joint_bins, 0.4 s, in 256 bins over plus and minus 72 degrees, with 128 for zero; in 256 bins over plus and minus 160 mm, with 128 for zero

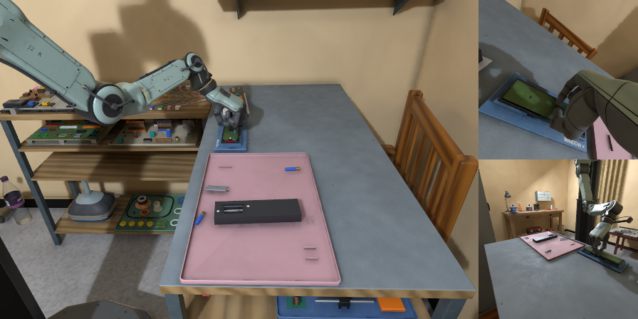R joints -44 31 66 -32 -79 68, 625 396 836, 1 5 -100, 93 -36 -1, 1, tips 22 41 129, 26 68 132, 8 54 76, -14 52 67. Torso joints 675. Camera 433 -659 1359, 17 84 -52, 98 -22 -3

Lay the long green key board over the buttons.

128 128 127 128 128 128 0 128 128 128 128 128 128 128 128 128 128 128 128 128
